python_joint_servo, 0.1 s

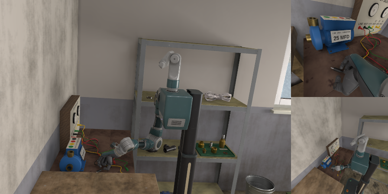R joints 6 -1 -49 104 -35 -87 100, 453 87 21, 32 33 -89, 69 -72 -2, 12, tips 18 28 106, 17 66 108, 6 44 74, -10 40 66, -22 39 59. Torso joints 746. Base. Camera 414 1512 851, -13 -96 -24, -99 11 8
arm.servo_j([0.100, -0.013, -0.849, 1.813, -0.604, -1.510, 1.747])
arm.gripper.move(0.012)
arm.move_thumb(0.018, 0.028, 0.106)
arm.move_index(0.017, 0.066, 0.108)
arm.move_middle(0.006, 0.044, 0.074)
arm.move_ring(-0.010, 0.040, 0.066)
arm.move_little(-0.022, 0.039, 0.059)
torso.move(0.746)
base.move(0.000, 0.000, 0.000)

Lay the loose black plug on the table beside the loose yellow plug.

arm.servo_j([0.123, 0.001, -0.862, 1.791, -0.585, -1.510, 1.795])
arm.move_thumb(0.018, 0.027, 0.107)
arm.move_ring(-0.010, 0.040, 0.065)
arm.move_little(-0.021, 0.039, 0.059)
